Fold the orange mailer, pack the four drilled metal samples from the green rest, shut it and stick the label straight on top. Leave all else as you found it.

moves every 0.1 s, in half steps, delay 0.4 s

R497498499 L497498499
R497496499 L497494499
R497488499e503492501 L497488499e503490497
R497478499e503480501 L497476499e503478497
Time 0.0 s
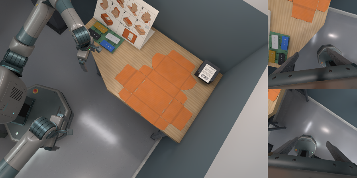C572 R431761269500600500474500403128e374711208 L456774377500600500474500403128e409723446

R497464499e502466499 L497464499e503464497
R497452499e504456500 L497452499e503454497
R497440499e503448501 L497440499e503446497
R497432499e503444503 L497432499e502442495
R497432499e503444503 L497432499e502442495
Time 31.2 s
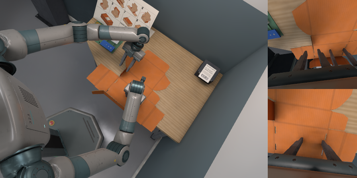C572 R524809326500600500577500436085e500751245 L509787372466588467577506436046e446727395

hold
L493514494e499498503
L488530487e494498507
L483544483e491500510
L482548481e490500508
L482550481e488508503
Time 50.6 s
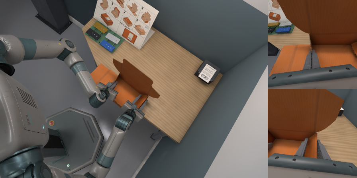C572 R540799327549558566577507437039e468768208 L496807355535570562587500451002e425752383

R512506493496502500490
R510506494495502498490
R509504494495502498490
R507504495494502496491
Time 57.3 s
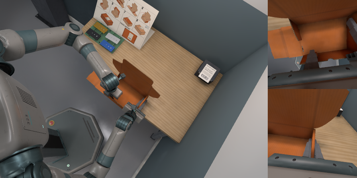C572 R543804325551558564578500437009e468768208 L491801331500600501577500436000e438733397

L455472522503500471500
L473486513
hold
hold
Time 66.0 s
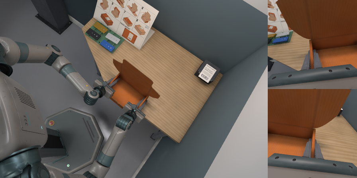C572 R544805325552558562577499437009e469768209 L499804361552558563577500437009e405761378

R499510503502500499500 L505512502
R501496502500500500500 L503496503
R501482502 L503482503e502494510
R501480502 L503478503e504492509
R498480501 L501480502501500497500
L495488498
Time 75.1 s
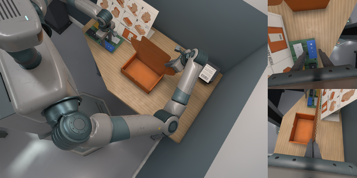C572 R570763369468591527565500576002e553723278 L480797421500600500440500420057e405724462

L499532498
hold
hold
L499500496
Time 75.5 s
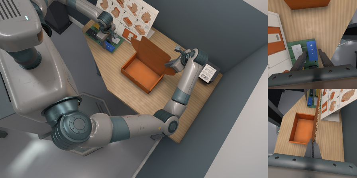C572 R570763369468591527565500576002e553723278 L480803421500600500440500420057e405726460

hold
R499498496 L499498496500500500460
L499498498500500500460
L499498498500500500460
L499498498500500500490
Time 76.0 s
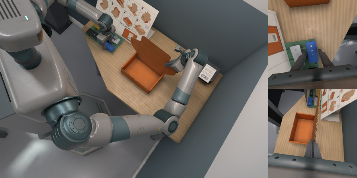C572 R570763369468591527564500576002e553723278 L480806421500600500440500420057e405728459

L499474498500500500490
L500432496500500500490
L513402484
L531396464500502500500
L553412440500504500500
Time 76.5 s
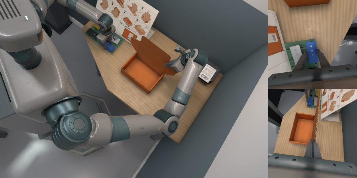C572 R570763369468591527565500576002e553723278 L480806421500600500440500420043e405727459

L571428420
L586446407501504502500
L594456402501504502500e650516461
L599468404500504500500e656492465
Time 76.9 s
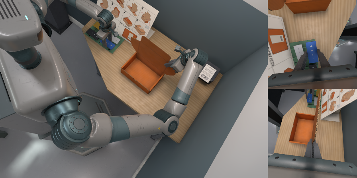C572 R570763369468591527564500576002e553723278 L482794419500600500440500420043e408725461

L603476407e654478464
L607484407499504498500e649474457
L610490409e643474447
L611494410e634482436
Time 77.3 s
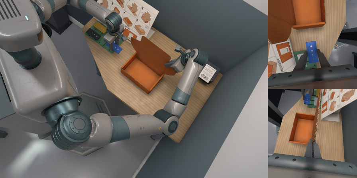C572 R571763369468591527564500576002e553722278 L497784404500600500438500422043e434729455

L611496410
L609498413499502498500
L608500414
L589520427501502497500
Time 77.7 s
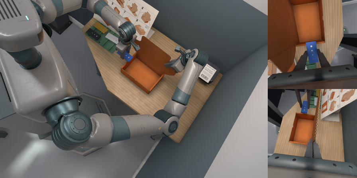C572 R571763369468591527564500576002e553722278 L512782390500600500436500423043e452726449

L562550449501502497500
L532580472
L511600489
L499604498
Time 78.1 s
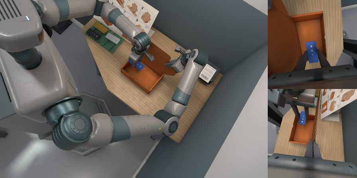C572 R571763369468591527565500576002e553723278 L530782376499600500436499423043e471725436

L496596501
L494578502
L496556501
L496534501
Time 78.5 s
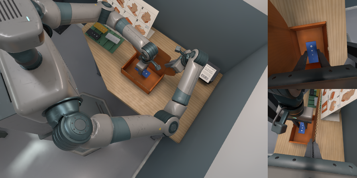C572 R571763369468591527564500576002e553723278 L539793369499600500435500424043e477729427

L498516501
hold
hold
hold
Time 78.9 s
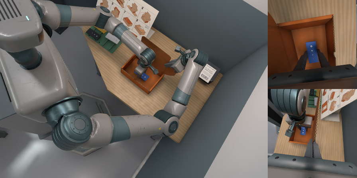C572 R571763369468591527564500576002e553723278 L539808369500600500435500424043e473735424

L498498501
hold
hold
hold
L497498499500500500515
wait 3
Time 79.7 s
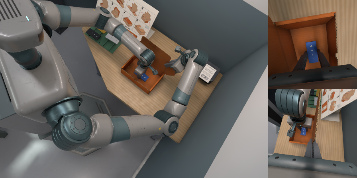C572 R571763369468591527564500577002e553723278 L539809370500600500435500424043e473735424

L497482499
L497440499
L494398502
L490376506
L473382519
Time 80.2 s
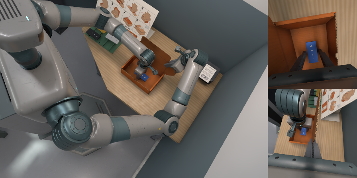C572 R571763369468591527564500576002e553723278 L539809369500600500435500424058e473735424

L445412541
L417444561501498502500
L396470578
L383482586501496502500
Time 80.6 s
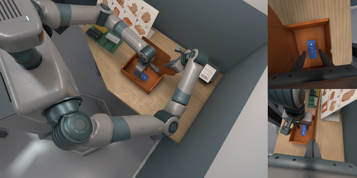C572 R571763369468591527564500576002e553723278 L538796370501600500435500424058e475731427

L381488589
L381490591
L381492591499498503500
L382494593499496503500
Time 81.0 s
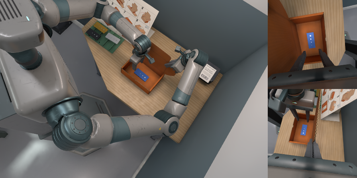C572 R571763369468591527564500576002e553723278 L526784380501600500436501423058e463727441

L384498592
L385502594
L387506595500498500500e360442560
L389508599500496500500
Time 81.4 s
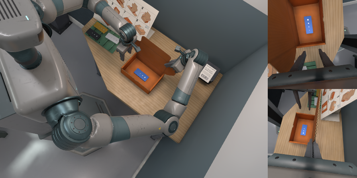C572 R571763369468591527564500576002e553723278 L507783395501600500437500422058e443724455

L391510598
L391510600
L391512598501498502500
L392512597
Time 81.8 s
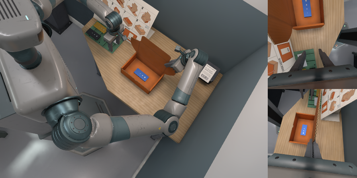C572 R570763369468591527564500577002e553723278 L491783409500600500438500422058e426719463

L392514597500496500500
L404526588
L429556565
L455574538
